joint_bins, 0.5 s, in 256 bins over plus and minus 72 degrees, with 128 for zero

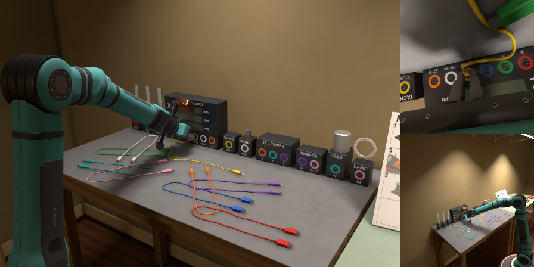R joints -36 7 113 -64 14 72, 735 422 46, 77 28 -57, -34 94 0, 10. Camera 23 -783 561, 50 80 -34, 84 -54 -3

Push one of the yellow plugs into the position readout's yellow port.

128 130 126 130 128 125 0
